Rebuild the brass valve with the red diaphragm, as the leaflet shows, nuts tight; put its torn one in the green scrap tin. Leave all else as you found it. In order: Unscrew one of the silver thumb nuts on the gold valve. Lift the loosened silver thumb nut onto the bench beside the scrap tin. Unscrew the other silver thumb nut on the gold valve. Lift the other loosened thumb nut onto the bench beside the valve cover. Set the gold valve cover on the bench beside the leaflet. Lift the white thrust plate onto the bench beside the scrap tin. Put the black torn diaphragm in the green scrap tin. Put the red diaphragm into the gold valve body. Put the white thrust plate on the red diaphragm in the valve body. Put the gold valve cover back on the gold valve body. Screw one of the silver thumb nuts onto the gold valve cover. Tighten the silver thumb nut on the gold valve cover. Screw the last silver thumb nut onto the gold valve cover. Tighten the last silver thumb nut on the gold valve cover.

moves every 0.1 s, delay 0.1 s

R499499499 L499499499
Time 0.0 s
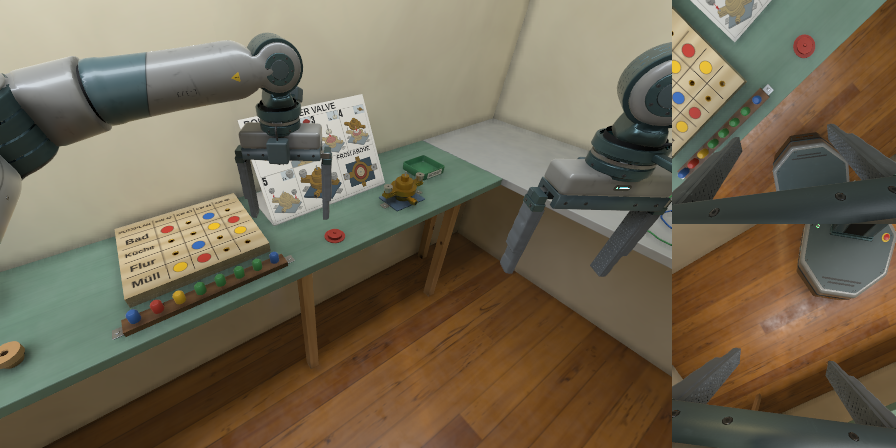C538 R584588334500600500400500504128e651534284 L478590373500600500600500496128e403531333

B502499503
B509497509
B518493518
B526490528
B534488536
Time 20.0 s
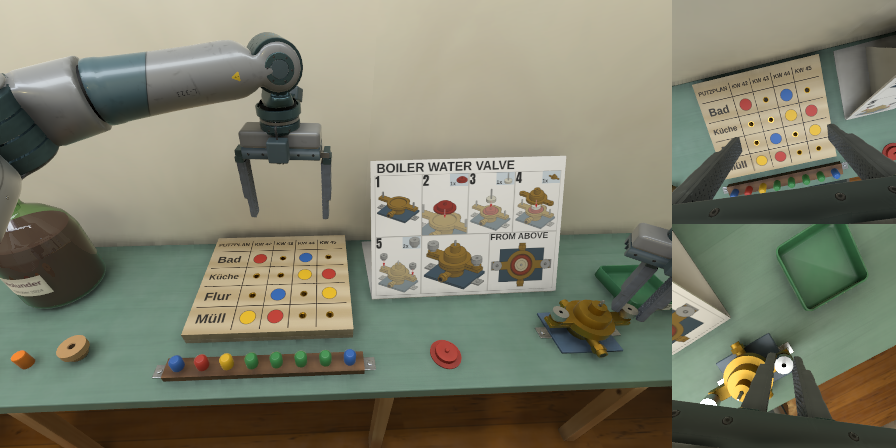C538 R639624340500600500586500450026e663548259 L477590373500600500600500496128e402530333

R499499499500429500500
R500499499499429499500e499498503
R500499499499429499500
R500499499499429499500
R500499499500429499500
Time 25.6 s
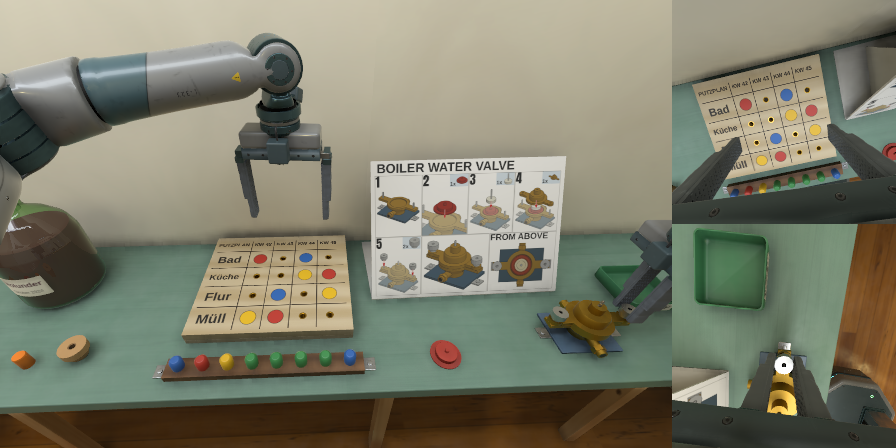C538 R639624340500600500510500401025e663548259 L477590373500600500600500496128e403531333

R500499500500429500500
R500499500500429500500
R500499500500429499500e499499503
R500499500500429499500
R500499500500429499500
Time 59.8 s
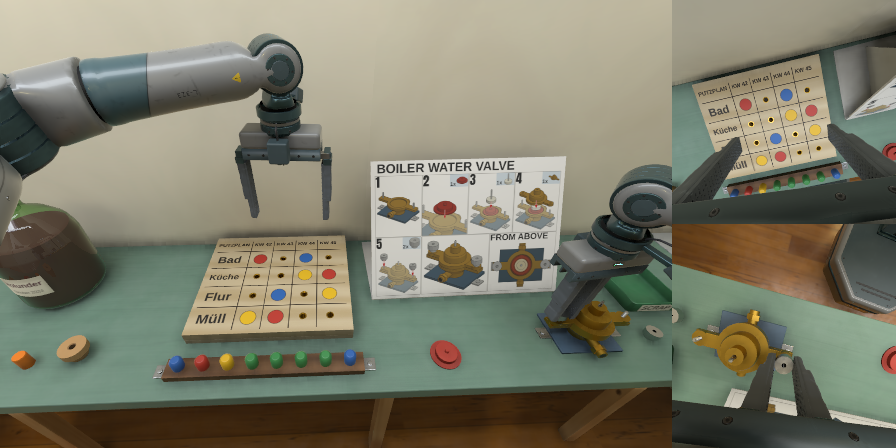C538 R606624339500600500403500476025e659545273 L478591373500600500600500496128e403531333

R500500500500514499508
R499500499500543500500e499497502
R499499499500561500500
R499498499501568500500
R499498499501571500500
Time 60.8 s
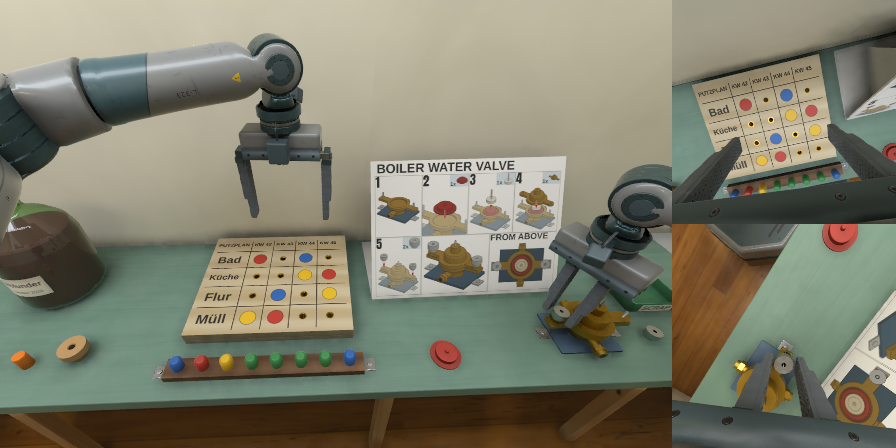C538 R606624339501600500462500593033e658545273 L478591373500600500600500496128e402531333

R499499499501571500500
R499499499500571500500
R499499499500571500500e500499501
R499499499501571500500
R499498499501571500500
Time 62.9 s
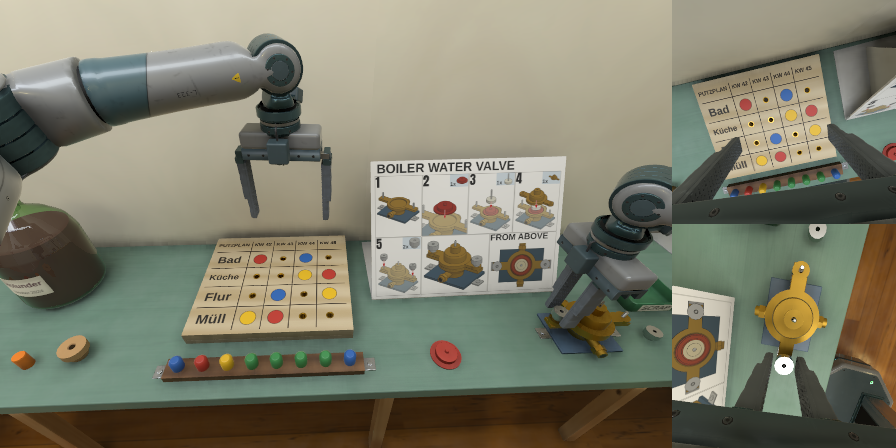C538 R606624339500600500507500400033e658544273 L477591373500600500600500496128e402531333

R499498499500454499500
R499499500500436500500
R499499499500431500500e499501502
R499499499500430500500
R499499499500429500490
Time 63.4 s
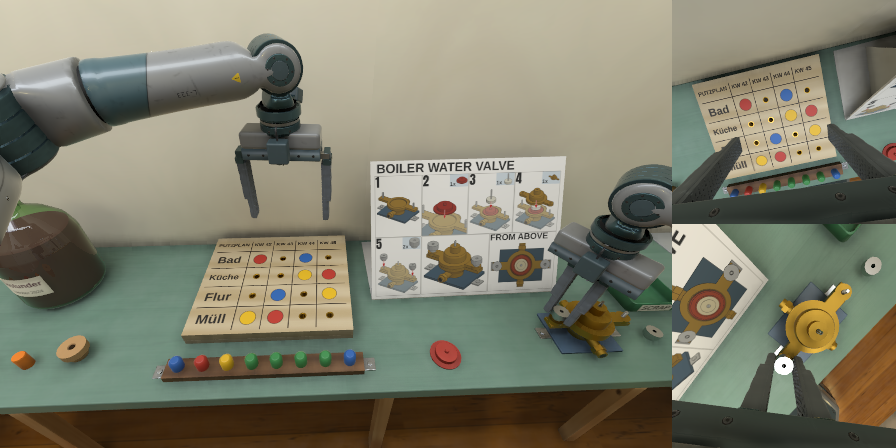C538 R606624339500600500564500423026e658545273 L477591373500600500600500496128e402531333

R499499499499429500500e498499504
R499499499499429500500
R499499499500429500500
R500499499500429499500e499500502
R500499499500429499500
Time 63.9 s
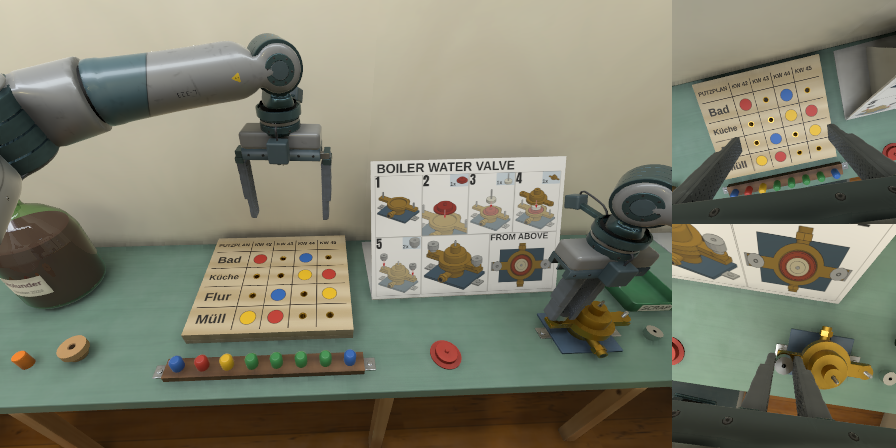C538 R606624339500600500599500517026e658545273 L477590373500600500600500496128e402531333

R500499499499429499500
R500499499500429499500e499498502
R500499499500429499500
R500499499500429499500
R500499499500429499500
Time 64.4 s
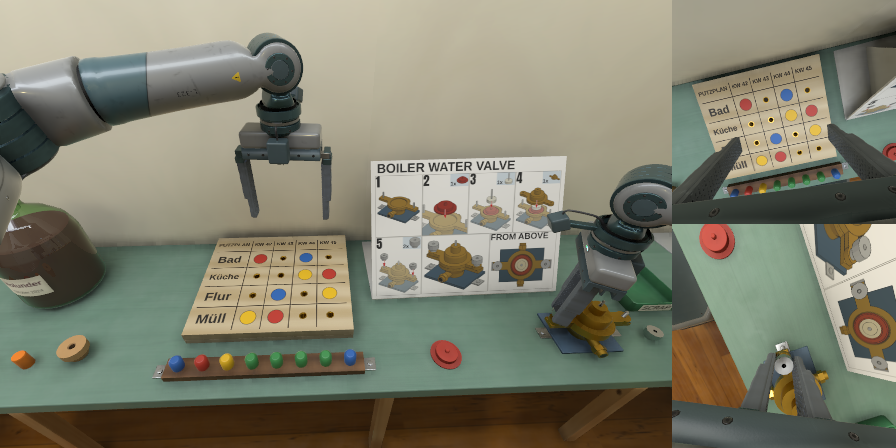C538 R606624339500600500535500594026e658544273 L478590373500600500600500496128e403531333

R500499500500429499500e499501503
R500499500500429499500
R500499500500429499500
R500499500500429499500e498499504
R500499500500429499500
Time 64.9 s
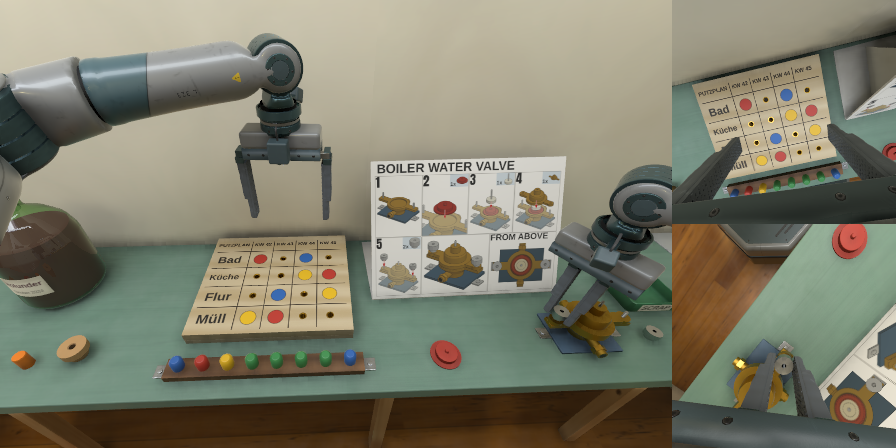C538 R606624339500600500436500577026e659546273 L478590373500600500600500496128e403531333

R500499500500429499500
R500499500500429499500e498499504
R500499500500433499500
R500498500500452500500
R499496500500474500500
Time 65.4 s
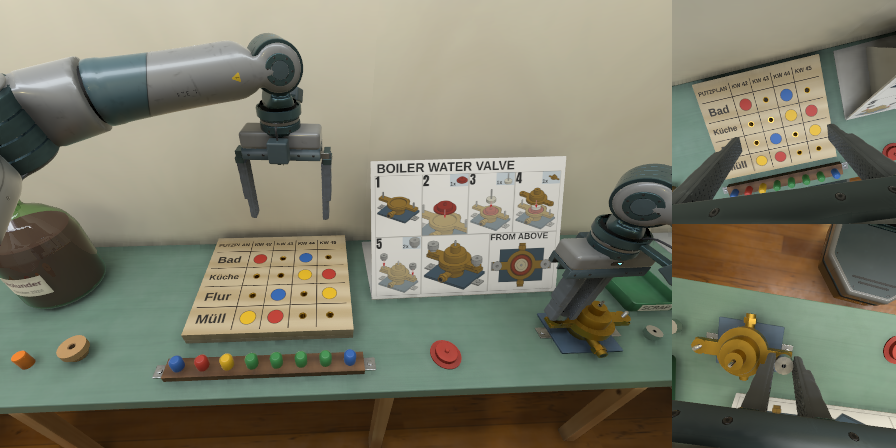C538 R606624339500600500401500485026e658545273 L478590373500600500600500496128e403531333

hold
hold
hold
hold
hold
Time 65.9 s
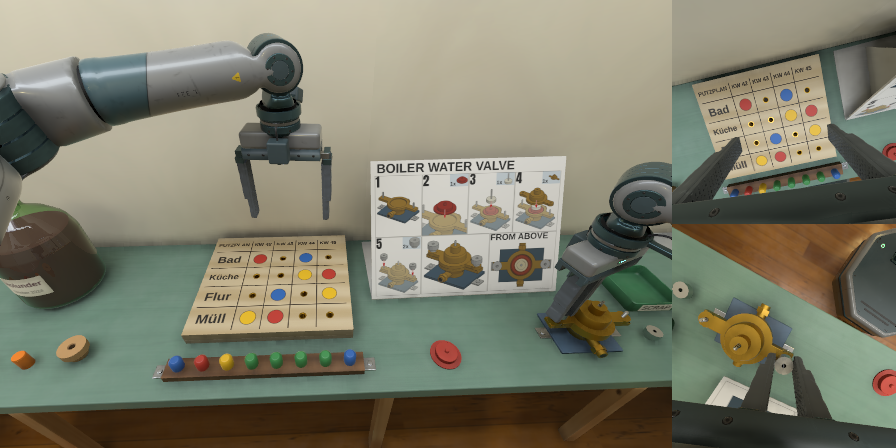C538 R606623339500600500407500463026e658545273 L478590373500600500600500496128e402531333

R499490499
R499481499501503500500
R496474497501519500500
R491474494500538500500e498490502
R481484487500551500500e497489504
R472497482500555500500
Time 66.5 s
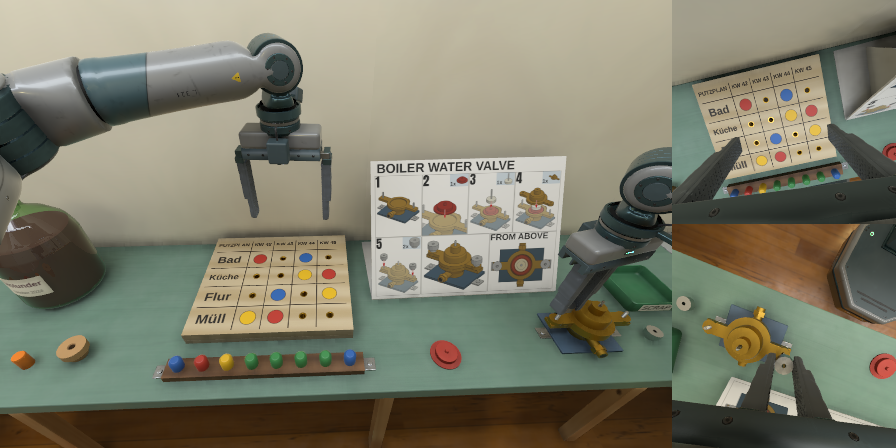C538 R605617338500600501402500481026e658543272 L477590373500600500600500496128e402531333

R469514479500556500500
R471527481500558500500
R478537485500559501500
R484540489500559501500e496514511
R490537493500559501500e497512509
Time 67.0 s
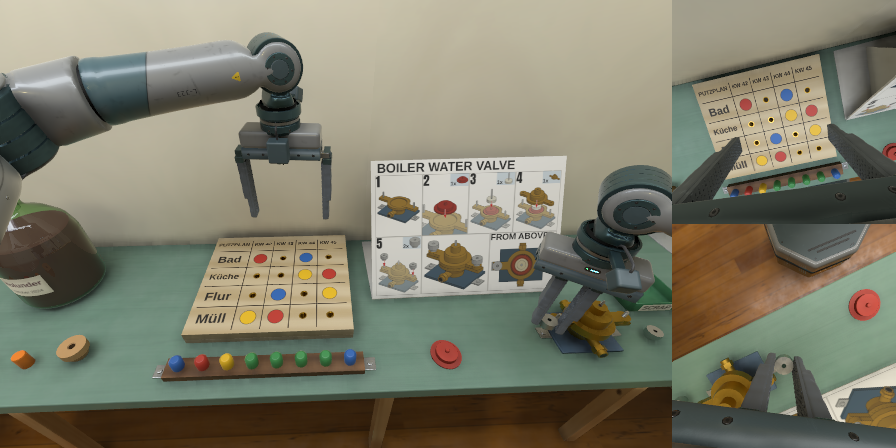C538 R594623331501600500420501560026e657543276 L478590373500600500600500496128e403530333

R494531496501557501500e497511507
R497523498501542500500
R499518498
R499511499
R499506499
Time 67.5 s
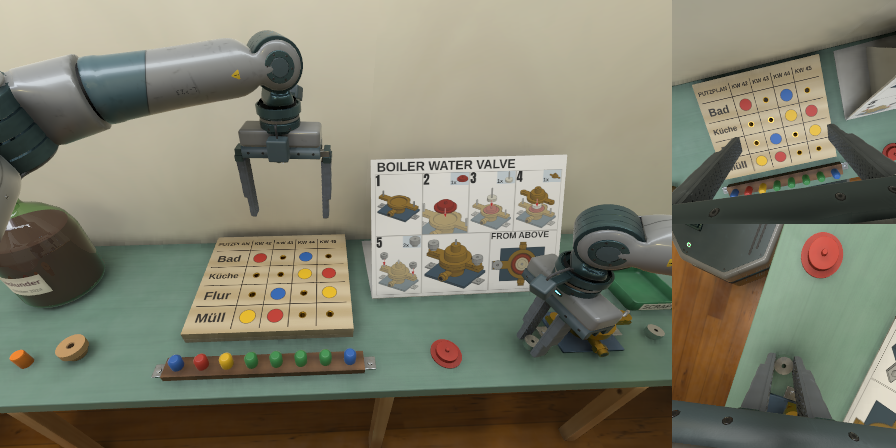C538 R591635330500600500477500597026e656547278 L478590373500600500600500496128e403530333

R499502499
hold
hold
R499501499500500500514
hold
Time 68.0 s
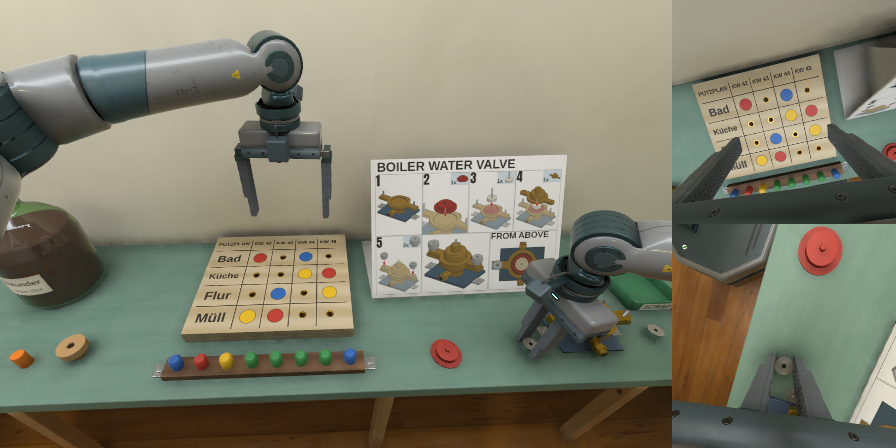C538 R592637330501600500479500598026e656548279 L478590373500600500600500496128e403530333

hold
hold
R499491499500507500507
R499478499500522500500
R500462500500537500506
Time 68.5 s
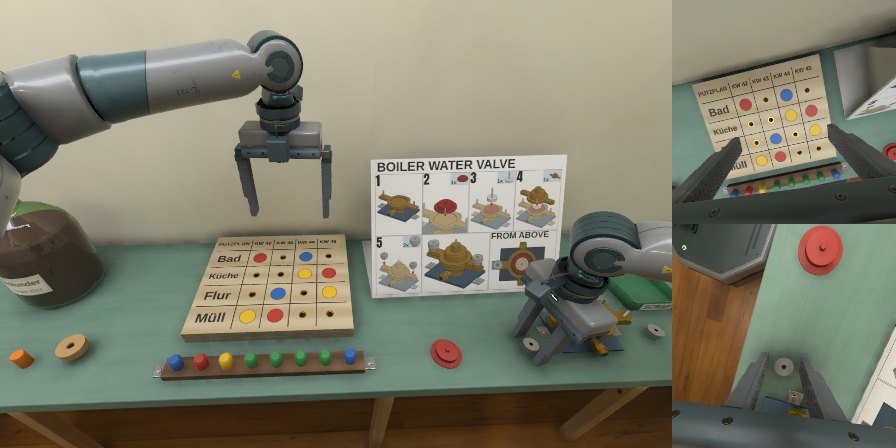C538 R592637329501600500481500598047e656548278 L478590373500600500600500496128e403530333

R503449501500545500500e502480493
R510443502500548500507
R520443505500549500500
R532451509500549500506
R542460513500549500500
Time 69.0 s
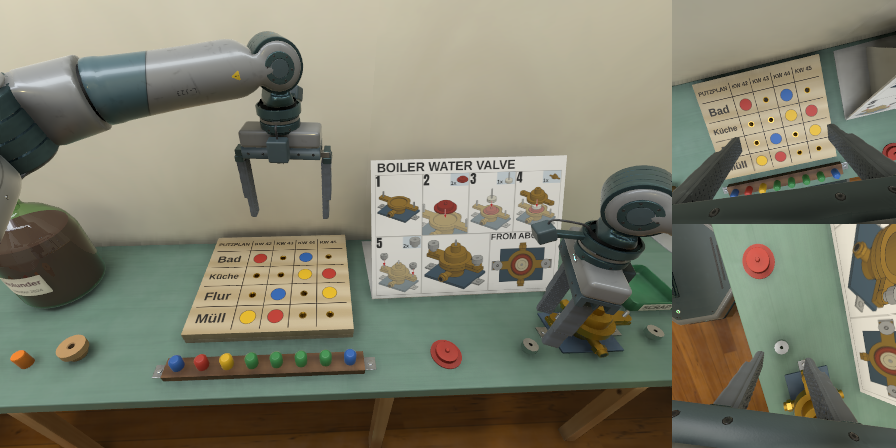C538 R595618331500600500541500591060e658542274 L478590373500600500600500496128e403530333

R550472515500549500506
R554484517500549499500e506500485
R551497516500549499500e505502488
R541507513500548499500e503502493
R527512508501541499500
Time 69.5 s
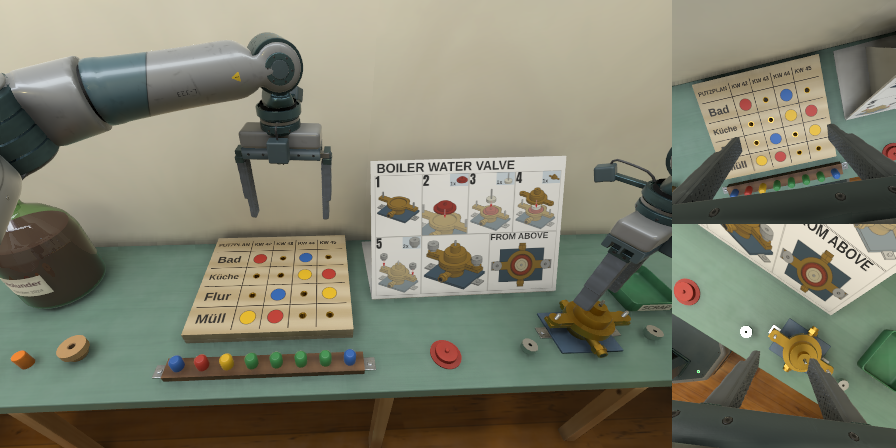C538 R615607337500600500591500540072e661541266 L478590373500600500600500496128e402531333

R514509504501526499500
hold
hold
R499499499
hold
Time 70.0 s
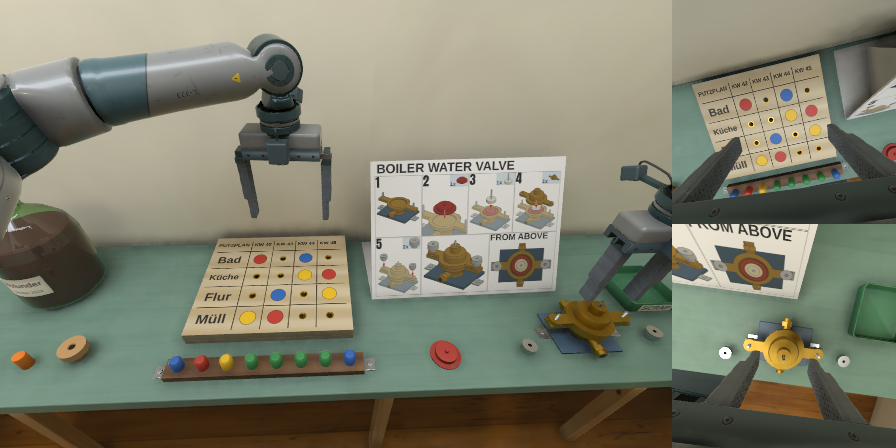C538 R622611340500600500600500504072e661543264 L477591373500600500600500496128e402531333

R499500499
R499512499
R498526499
R498536498
R499536499
R499526499
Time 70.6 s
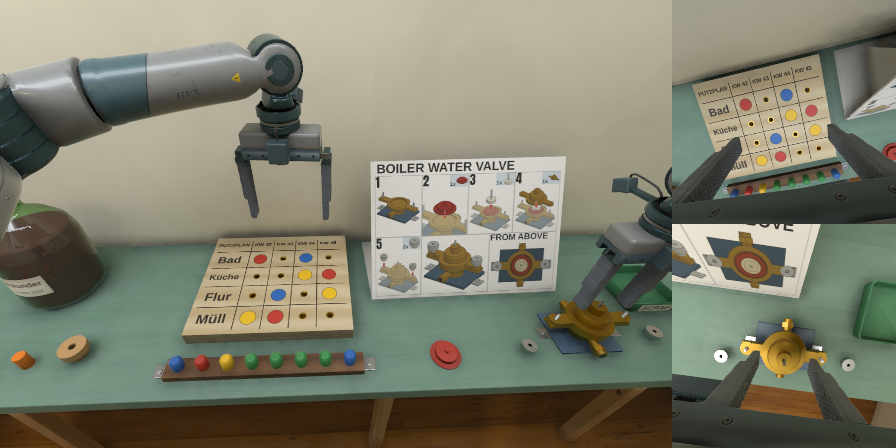C538 R622618340500600500600500504072e662545264 L477591373500600500600500496128e402531333

R499515499
R499506499
hold
hold
hold
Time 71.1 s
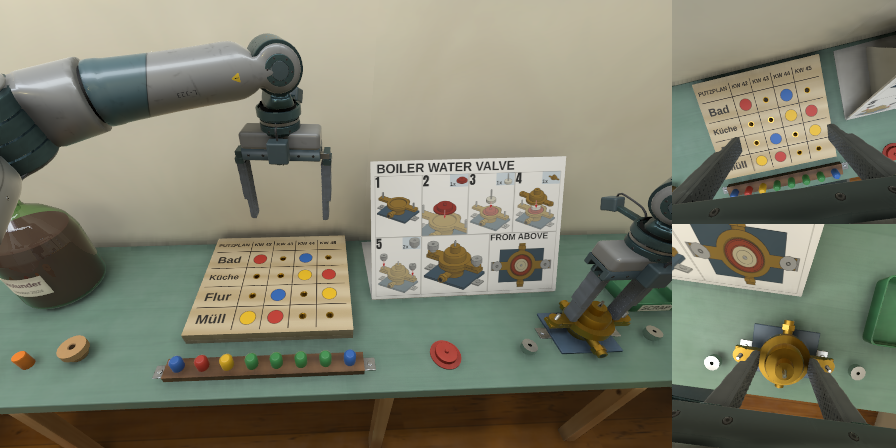C538 R622626340500600500600500505072e662547265 L477591373500600500600500496128e402531333

R499498499500500500476
hold
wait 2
R499496499500500500490
R499490499
R499482499
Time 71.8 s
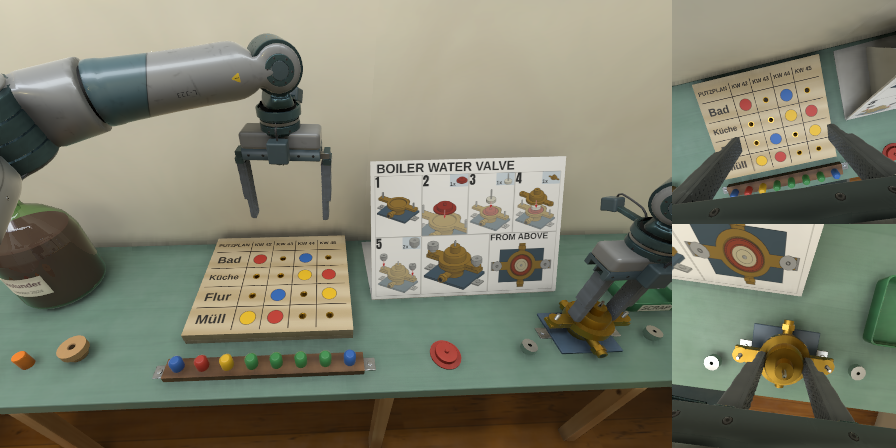C538 R622626339500600500600500505056e662547265 L477591373500600500600500496128e402531333

R499472500
R498462499e498487502
R499455499
R496453500
R490455501
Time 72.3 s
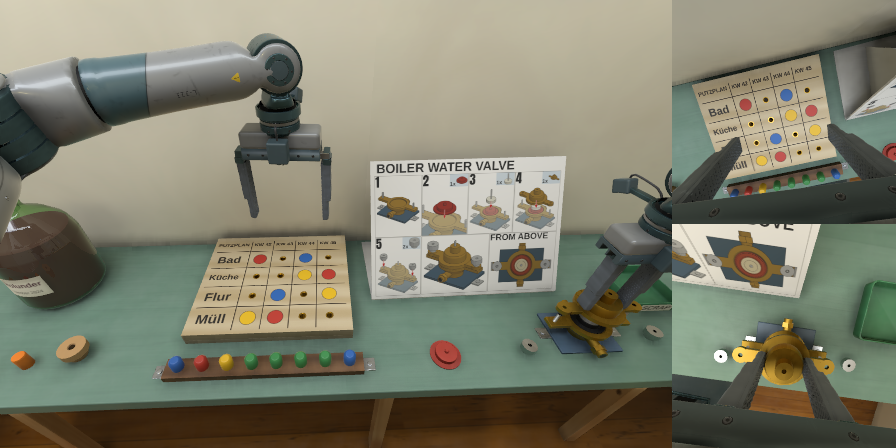C538 R622615339500600500600500504056e661544264 L477591373500600500600500496128e402531333

R477463502
R459473505
R445486507e483483536
R437498509e479484542
R436509508e477487543
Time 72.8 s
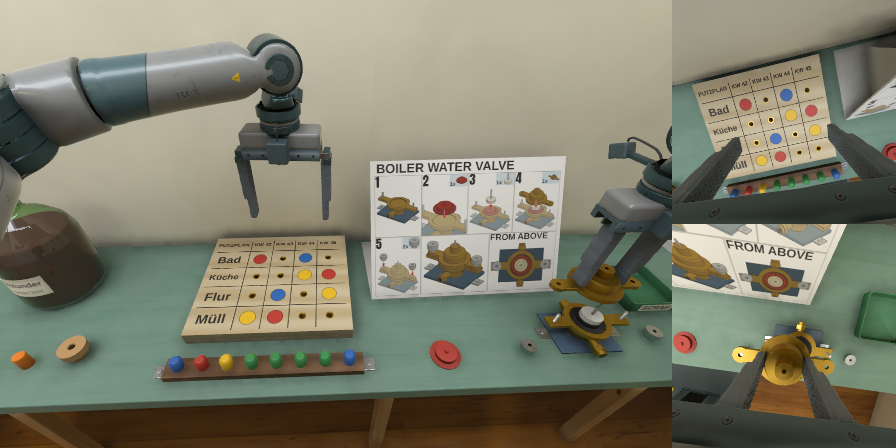C538 R611602341500600500600500504056e658538271 L477590373500600500600500496128e402531333

R438518508
R442528507
R448537506
R456545505
R466552504
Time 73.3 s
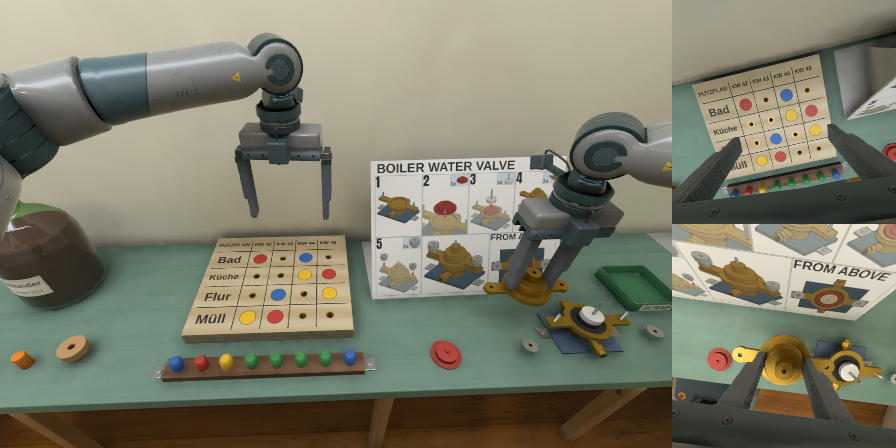C538 R586611345501600500600499504056e648535288 L478590373500600500600500496128e403530333

R476552502e486521524
R486547500e490520517
R493536499e493516511
R497525499
R499516499
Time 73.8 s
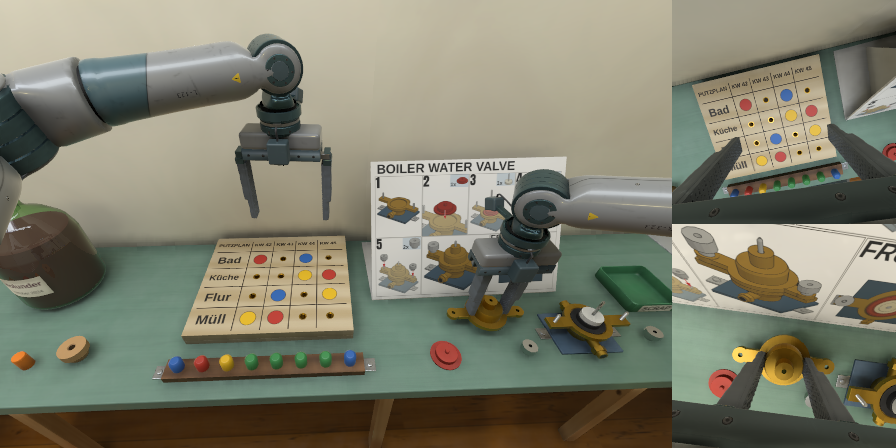C538 R576632346500600500600500505056e643544298 L478591372500600500600500496128e402531333

R500508500
R500503499
hold
hold
R499500499500500500514
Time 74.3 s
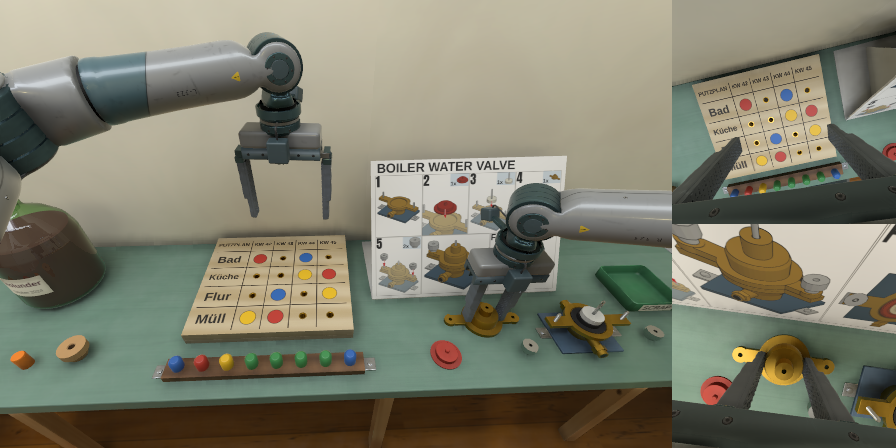C538 R576636346500600500600500505056e643546299 L478590373500600500600500496128e403530333

hold
hold
hold
R500493499
R500478499
